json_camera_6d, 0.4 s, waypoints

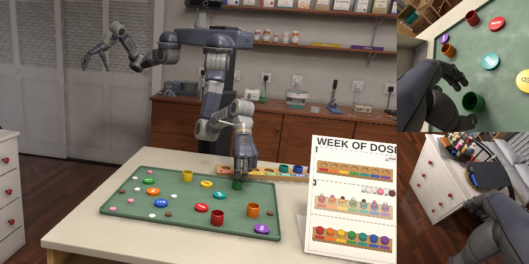R -536 -331 1735, -7 96 27, -93 3 -35, 96, tips 15 -12 123, 21 106 124, 4 106 125, -13 107 122, -28 104 102. L 135 148 1127, -7 96 27, -7 -28 96, 48, tips 15 -15 124, 24 -78 125, 6 -78 125, -10 -40 66, -21 -39 59. Base. Camera 1290, 7 -96 -27
{"right": {"position": [-0.536, -0.331, 1.735], "rotation": [0.348, 0.278, -0.895, -0.935, 0.030, -0.354], "gripper": 0.096, "thumb": [0.015, -0.012, 0.123], "index": [0.021, 0.106, 0.124], "middle": [0.004, 0.106, 0.125], "ring": [-0.013, 0.107, 0.122], "little": [-0.028, 0.104, 0.102]}, "left": {"position": [0.135, 0.148, 1.127], "rotation": [-0.995, -0.046, -0.088, -0.072, -0.278, 0.958], "gripper": 0.048, "thumb": [0.015, -0.015, 0.124], "index": [0.024, -0.078, 0.125], "middle": [0.006, -0.078, 0.125], "ring": [-0.010, -0.040, 0.066], "little": [-0.021, -0.039, 0.059]}, "base": [0.000, 0.000, 0.000]}

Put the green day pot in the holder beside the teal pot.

{"right": {"position": [-0.536, -0.331, 1.735], "rotation": [0.348, 0.278, -0.895, -0.935, 0.030, -0.354], "gripper": 0.096, "thumb": [0.015, -0.012, 0.123], "index": [0.021, 0.106, 0.124], "middle": [0.004, 0.106, 0.125], "ring": [-0.013, 0.107, 0.122], "little": [-0.028, 0.104, 0.102]}, "left": {"position": [0.134, 0.167, 1.132], "rotation": [-0.994, -0.044, -0.096, -0.080, -0.279, 0.957], "gripper": 0.048, "thumb": [0.015, -0.015, 0.124], "index": [0.024, -0.078, 0.125], "middle": [0.006, -0.078, 0.125], "ring": [-0.010, -0.040, 0.065], "little": [-0.021, -0.039, 0.059]}, "base": [0.000, 0.000, 0.000]}
